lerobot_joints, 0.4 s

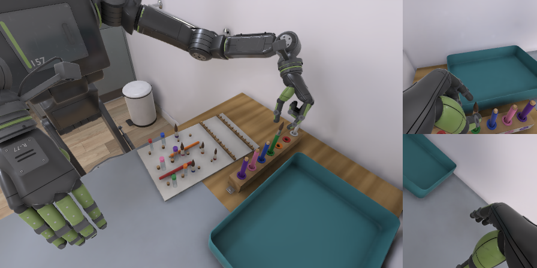R joints 73 34 -57 109 -132 99 -122, 524 -130 245, 0 0 -100, 100 0 0, 96, tips 15 -12 123, 21 106 124, 4 106 125, -13 107 122, -28 104 102. L joints 56 42 -20 54 78 -70 -1, 641 376 179, 3 -56 -82, -100 -1 -3, 13, tips 15 -26 124, 15 -67 125, 7 -43 70, -10 -40 63, -22 -39 58. Torso joints 426. Base. Camera 769 -98 570, -48 49 -73, 70 71 2
{"right_j1.pos": 72.7, "right_j2.pos": 34.4, "right_j3.pos": -56.6, "right_j4.pos": 108.9, "right_j5.pos": -131.6, "right_j6.pos": 99.1, "right_j7.pos": -122.2, "right_grip.pos": 100, "right_thumb_x.pos": 14.9, "right_thumb_y.pos": -12.0, "right_thumb_z.pos": 123.1, "right_index_x.pos": 21.1, "right_index_y.pos": 105.6, "right_index_z.pos": 124.2, "right_middle_x.pos": 3.9, "right_middle_y.pos": 106.3, "right_middle_z.pos": 125.3, "right_ring_x.pos": -12.5, "right_ring_y.pos": 106.7, "right_ring_z.pos": 121.6, "right_little_x.pos": -28.2, "right_little_y.pos": 104.4, "right_little_z.pos": 102.2, "left_j1.pos": 55.8, "left_j2.pos": 41.9, "left_j3.pos": -20.0, "left_j4.pos": 53.6, "left_j5.pos": 77.9, "left_j6.pos": -70.5, "left_j7.pos": -0.9, "left_grip.pos": 14, "left_thumb_x.pos": 15.3, "left_thumb_y.pos": -26.4, "left_thumb_z.pos": 124.1, "left_index_x.pos": 14.9, "left_index_y.pos": -67.0, "left_index_z.pos": 125.0, "left_middle_x.pos": 6.8, "left_middle_y.pos": -42.8, "left_middle_z.pos": 69.5, "left_ring_x.pos": -9.8, "left_ring_y.pos": -39.9, "left_ring_z.pos": 63.2, "left_little_x.pos": -21.8, "left_little_y.pos": -38.8, "left_little_z.pos": 57.6, "t1.pos": 425.7, "forward.pos": 0.0, "left.pos": 0.0, "turn_left.pos": 0.0}

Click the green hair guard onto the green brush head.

{"right_j1.pos": 72.6, "right_j2.pos": 34.4, "right_j3.pos": -56.7, "right_j4.pos": 108.9, "right_j5.pos": -131.6, "right_j6.pos": 99.1, "right_j7.pos": -122.2, "right_grip.pos": 100, "right_thumb_x.pos": 14.9, "right_thumb_y.pos": -12.0, "right_thumb_z.pos": 123.1, "right_index_x.pos": 21.1, "right_index_y.pos": 105.6, "right_index_z.pos": 124.3, "right_middle_x.pos": 3.9, "right_middle_y.pos": 106.3, "right_middle_z.pos": 125.3, "right_ring_x.pos": -12.6, "right_ring_y.pos": 106.7, "right_ring_z.pos": 121.6, "right_little_x.pos": -28.2, "right_little_y.pos": 104.3, "right_little_z.pos": 102.2, "left_j1.pos": 56.2, "left_j2.pos": 43.9, "left_j3.pos": -22.6, "left_j4.pos": 66.4, "left_j5.pos": 78.5, "left_j6.pos": -76.0, "left_j7.pos": 6.5, "left_grip.pos": 14, "left_thumb_x.pos": 15.3, "left_thumb_y.pos": -26.2, "left_thumb_z.pos": 124.0, "left_index_x.pos": 14.8, "left_index_y.pos": -66.7, "left_index_z.pos": 125.0, "left_middle_x.pos": 6.6, "left_middle_y.pos": -43.0, "left_middle_z.pos": 72.5, "left_ring_x.pos": -9.8, "left_ring_y.pos": -40.4, "left_ring_z.pos": 66.2, "left_little_x.pos": -20.9, "left_little_y.pos": -39.4, "left_little_z.pos": 59.6, "t1.pos": 426.1, "forward.pos": -0.1, "left.pos": 0.1, "turn_left.pos": 0.0}
